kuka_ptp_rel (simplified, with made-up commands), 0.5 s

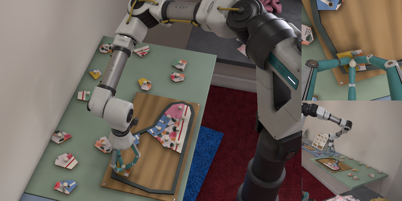R joints 54 62 -88 101 -114 64 131, 394 -289 47, 0 0 -100, -4 100 0, 9, tips 0 -9 200, 11 7 199, -9 6 200. Torso joints 539. Base. Camera 714 613 1420, -29 -61 -73, -91 42 1

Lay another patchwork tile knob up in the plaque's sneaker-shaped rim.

PTP_REL {A1 -0.83, A2 -0.49, A3 0.05, A4 -1.40, A5 -0.13, A6 -0.93, A7 0.77}
GRIP(0.0)
